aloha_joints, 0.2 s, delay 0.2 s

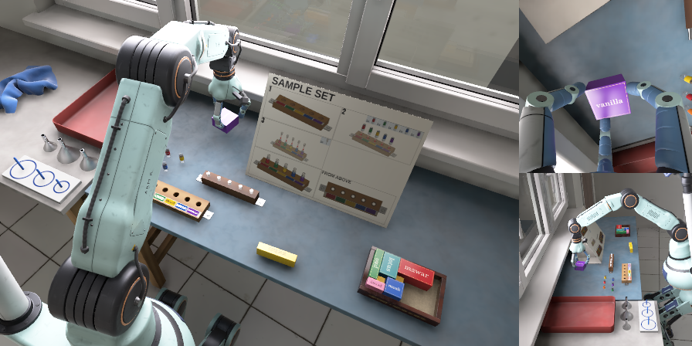R joints -9 36 71 -2 62 -112, 578 96 87, 0 0 -100, -53 85 0, 67, tips 0 -41 147, 36 21 146, -36 20 147. Torso joints 153. Base. Camera -130 -317 830, 57 24 -78, 41 -91 2
[-0.165, 0.625, 1.238, -0.040, 1.083, -1.954, 0.47, 0.000, -0.041, 0.147, 0.036, 0.021, 0.146, -0.036, 0.020, 0.147, 0.153, 0.000, 0.000, 0.000]

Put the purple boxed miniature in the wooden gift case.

[-0.178, 0.366, 1.681, -0.044, 0.912, -1.760, 0.37, 0.000, -0.038, 0.147, 0.030, 0.018, 0.145, -0.030, 0.017, 0.145, 0.153, 0.000, 0.000, 0.000]
